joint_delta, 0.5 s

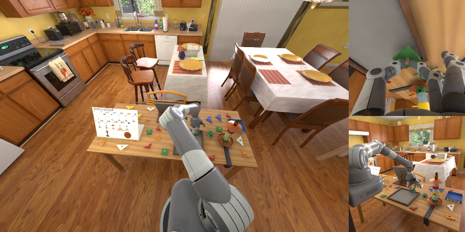R joints -38 80 -51 79 35 64 -9, 660 19 81, -9 -22 -97, 88 -48 3, 7, tips 0 -16 176, 30 95 176, 0 15 178, -30 95 176. Torso joints 873. Base. Camera 18 166 1000, 66 7 -75, 11 -99 0

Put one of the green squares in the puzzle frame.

R540531479440491576603493t500511495i500500500m500484493r500500500 B500500500
